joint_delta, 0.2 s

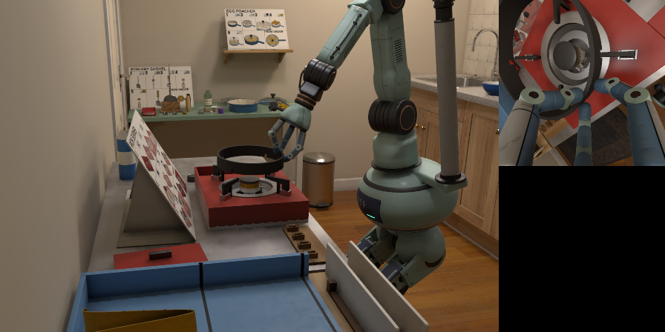R joints -19 -6 130 -34 20 -136, 410 109 164, 50 3 -87, -86 -6 -50, 22, tips 0 -6 138, 20 14 148, -20 17 148. Torso joints 180. Base. Camera 917 1371 535, -30 -91 -29, -95 31 0

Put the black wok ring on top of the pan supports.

R504505502493494522485t500519483i495486496m507482494 B500500500
